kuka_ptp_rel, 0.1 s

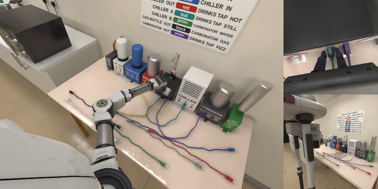R joints -55 81 91 78 -70 -63 -26, 915 165 58, 44 0 -90, 1 -100 0, 28. Torso joints 679. Base. Camera 267 -66 829, 54 35 -76, 57 -82 3

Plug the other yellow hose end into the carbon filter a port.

PTP_REL {A1 -0.32, A2 0.32, A3 -0.27, A4 0.64, A5 -0.16, A6 -0.46, A7 -0.19}
